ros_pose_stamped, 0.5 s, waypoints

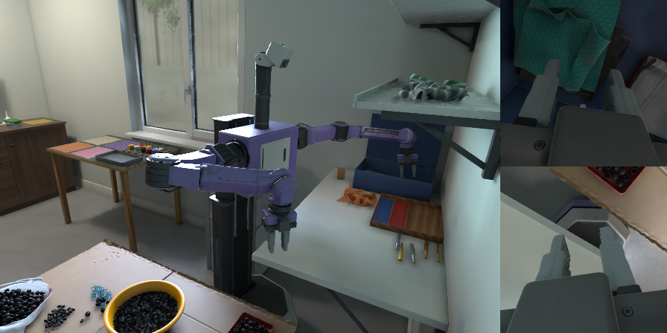R 380 -306 111, 0 0 -100, -54 -84 0, 33. L 471 723 94, 18 12 -98, -94 -28 -20, 47. Base. Camera 842 -967 651, -62 71 -33, 75 67 2
right_pose: {position: {x: 0.3799, y: -0.3062, z: 0.1110}, orientation: {x: -0.959, y: 0.283, z: -0.002, w: 0.002}}
right_gripper: {position: 0.0330}
left_pose: {position: {x: 0.4713, y: 0.7233, z: 0.0937}, orientation: {x: -0.799, y: 0.592, z: -0.036, w: 0.099}}
left_gripper: {position: 0.0469}
base: {forward: 0.0000, left: 0.0000, turn_left: 0.000}

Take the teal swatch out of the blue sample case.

right_pose: {position: {x: 0.3799, y: -0.3062, z: 0.1111}, orientation: {x: -0.959, y: 0.283, z: -0.002, w: 0.002}}
left_pose: {position: {x: 0.4722, y: 0.7253, z: 0.0904}, orientation: {x: -0.773, y: 0.625, z: -0.038, w: 0.101}}
base: {forward: 0.0002, left: 0.0000, turn_left: 0.000}
